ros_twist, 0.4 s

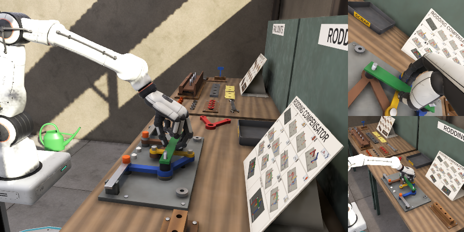R 660 23 938, 0 0 -100, 100 -4 0, 26, tips 21 44 176, 33 91 178, 9 91 177, -14 58 82, -30 59 74. Base. Camera 796 -900 1341, -13 94 -31, 99 15 2

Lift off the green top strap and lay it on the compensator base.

twist: {linear: {x: 0.001, y: 0.002, z: 0.031}, angular: {x: 0.00, y: 0.00, z: 0.00}}
gripper: {position: 0.011}
thumb: {thumb_x: 0.000, thumb_y: -0.007, thumb_z: 0.004}
index: {index_x: 0.000, index_y: 0.005, index_z: 0.001}
middle: {middle_x: 0.001, middle_y: 0.005, middle_z: 0.001}
ring: {ring_x: -0.002, ring_y: 0.005, ring_z: -0.005}
little: {little_x: -0.001, little_y: 0.001, little_z: -0.003}
cmd_vel: {linear: {x: 0.000, y: 0.000}, angular: {z: 0.000}}
